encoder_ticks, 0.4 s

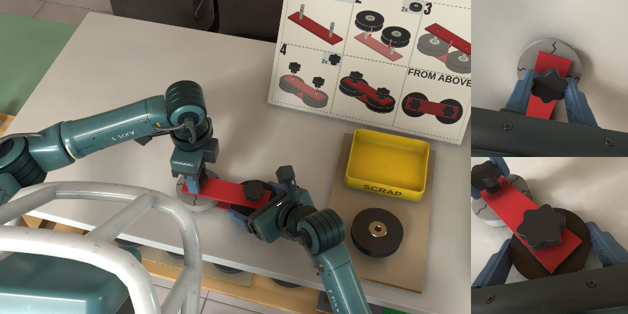R joints 24 21 -28 114 -132 68 -14, 491 -31 20, 47 68 -57, 82 -57 0, 89. L joints 80 23 -73 89 -100 103 157, 489 80 61, 0 0 -100, 100 6 0, 38. Torso joints 259. Camera -56 -189 922, 57 20 -80, 28 -96 -3
2318,2289,1731,3344,545,2823,1892,89,2953,2310,1219,3059,905,3217,3831,38,259

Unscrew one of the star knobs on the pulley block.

2318,2289,1731,3344,545,2823,1892,81,2950,2314,1223,3063,905,3213,3848,51,259
